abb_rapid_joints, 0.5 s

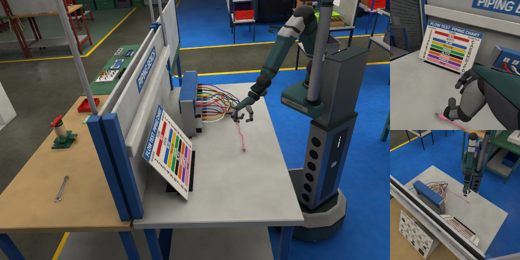R joints -86 21 126 -11 43, 61 539 157, -39 28 -88, 60 80 -1, 16, tips 17 25 106, 17 69 107, 6 44 74. Torso joints 680. Base. Camera -883 1355 964, 72 -41 -55, -54 -84 -9
MoveAbsJ [-86.2,20.6,125.6,-11.3,43.0], vmax, fine, tool0;
g_MoveTo 16.3;
Set_thumb [16.8,25.0,105.9];
Set_index [17.3,68.8,107.4];
Set_middle [6.5,43.9,74.1];
Set_torso [679.7];
Set_base [0.0,0.0,0.0];

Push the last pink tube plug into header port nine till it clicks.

MoveAbsJ [-87.3,37.4,124.9,-27.9,42.8], vmax, fine, tool0;
g_MoveTo 16.4;
Set_thumb [16.2,25.8,106.7];
Set_index [17.3,69.0,107.3];
Set_middle [6.5,43.9,74.2];
